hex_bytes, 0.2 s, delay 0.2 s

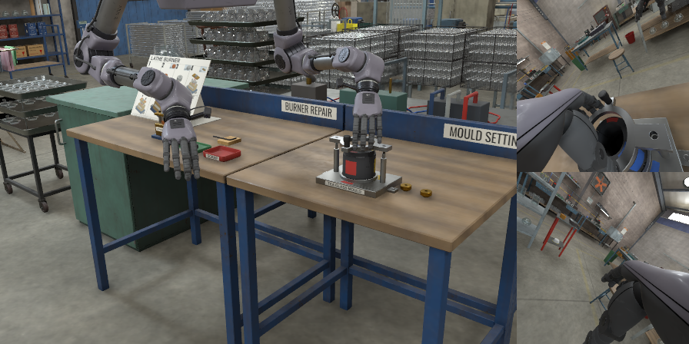R -176 410 1162, 5 95 -29, 21 -30 -93, 96, tips 15 -12 123, 26 105 124, 5 106 125, -16 106 122, -40 102 103. L 271 423 1427, -4 100 -1, 18 2 98, 96, tips 15 13 122, 26 -107 124, 5 -107 124, -16 -100 121, -39 -98 105. Base. Camera 552, -1 33 94, 100 4 0

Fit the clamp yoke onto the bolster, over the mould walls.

80080080080080080000080080080080080080080080080080080080080080080080180286480080080011A800800800800800800800800800800800800800800800800800800
